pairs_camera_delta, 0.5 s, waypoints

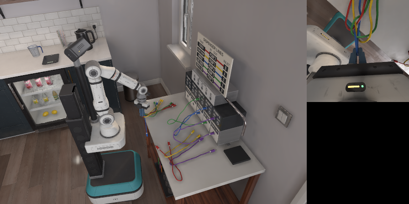R -89 98 1679, -2 87 49, 88 25 -40, 5. Base. Camera 1997, -6 -78 -63

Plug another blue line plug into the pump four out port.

position x=-22 y=-177 z=-77 rotation rx=+5.8 ry=-10.2 rz=-11.1 grip=-5 | base forward=+0 left=+0 turn_left=+0.0
